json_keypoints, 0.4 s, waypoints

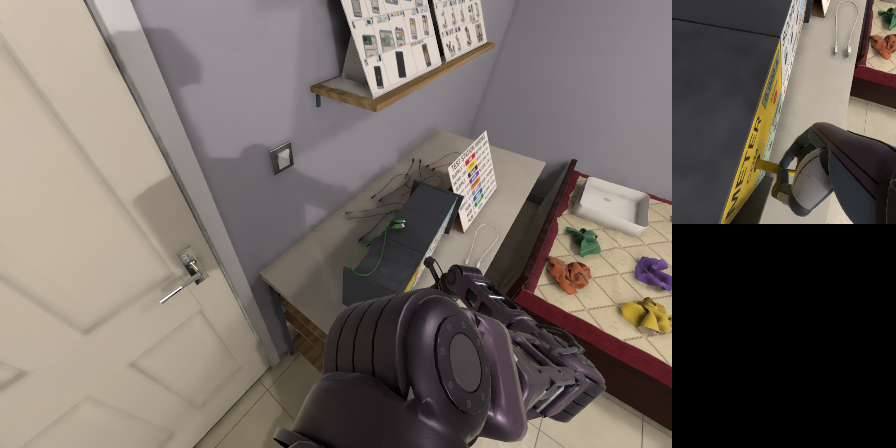R 45 -526 934, 58 41 -71, -28 -72 -64, 0, tips 14 32 90, 16 45 93, 5 38 53, -8 35 47, -18 35 43. Base. Head -65 44. Camera 75 -77 1645, 31 -65 -70, -91 -42 -1
{"arm": {"points": [-24.2, -574.7, 1019.3, 48.1, -518.8, 940.9, 42.5, -533.1, 928.1], "thumb": [13.7, 31.6, 89.8], "index": [15.5, 45.1, 92.5], "middle": [5.4, 37.8, 52.8], "ring": [-8.1, 34.8, 47.4], "little": [-18.2, 35.0, 42.6]}, "base": [0.0, 0.0, 0.000], "head": [-1.135, 0.777]}

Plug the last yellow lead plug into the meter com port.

{"arm": {"points": [-20.1, -575.5, 1019.3, 52.6, -519.7, 941.2, 47.1, -534.1, 928.4], "thumb": [15.7, 38.7, 85.7], "index": [17.5, 38.3, 86.5], "middle": [5.4, 36.9, 56.8], "ring": [-8.1, 34.3, 50.0], "little": [-17.7, 34.3, 43.1]}, "base": [0.1, 0.0, 0.001]}
